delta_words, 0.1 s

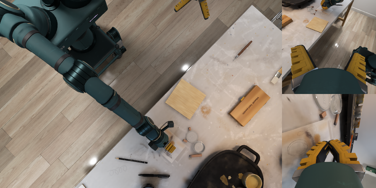R 141 941 -175, 64 52 -56, 40 -85 -34, 0. L 209 777 401, -21 57 -79, -95 7 30, 87. Camera 977, 0 100 9, 100 0 0

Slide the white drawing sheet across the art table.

R left 1 down 6 away 1 L open 1
